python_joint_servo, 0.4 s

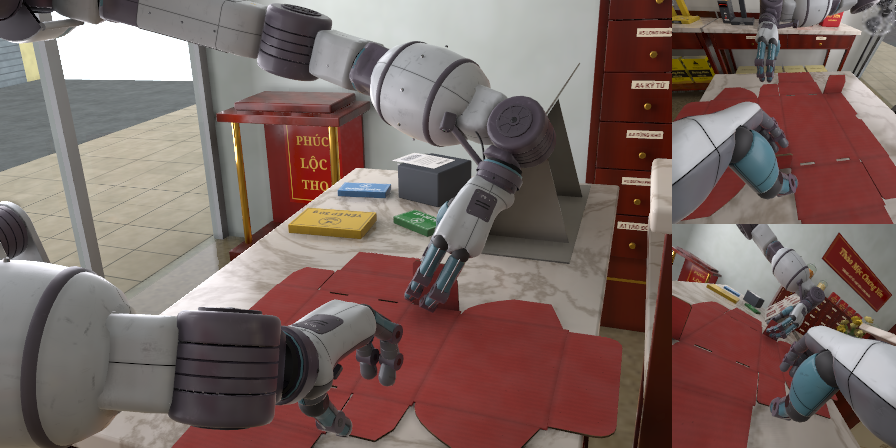R joints 59 39 -52 68 118 -60 -78, 768 -178 48, 9 40 -91, 20 89 41, 50, tips 22 22 154, 30 93 155, 6 93 155. L joints 83 19 -86 39 118 -86 -55, 755 114 48, -52 8 -85, -13 98 18, 50, tips 21 -23 153, 30 -93 155, 5 -94 154. Torso joints 550. Base. Camera 1013 -736 482, -39 85 -36, 92 40 -6
right.servo_j([1.030, 0.684, -0.915, 1.185, 2.057, -1.042, -1.363])
right.gripper.move(0.050)
right.move_thumb(0.022, 0.022, 0.154)
right.move_index(0.030, 0.093, 0.155)
right.move_middle(0.006, 0.093, 0.155)
left.servo_j([1.447, 0.332, -1.495, 0.689, 2.054, -1.498, -0.954])
left.gripper.move(0.050)
left.move_thumb(0.021, -0.023, 0.153)
left.move_index(0.030, -0.093, 0.155)
left.move_middle(0.005, -0.094, 0.154)
torso.move(0.550)
base.move(0.000, 0.000, 0.000)

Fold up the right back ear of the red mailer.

right.servo_j([1.027, 0.672, -0.930, 1.151, 2.073, -1.038, -1.399])
right.gripper.move(0.051)
right.move_middle(0.006, 0.094, 0.155)
left.servo_j([1.438, 0.302, -1.532, 0.624, 2.084, -1.487, -1.000])
left.move_thumb(0.022, -0.024, 0.152)
left.move_index(0.030, -0.093, 0.154)
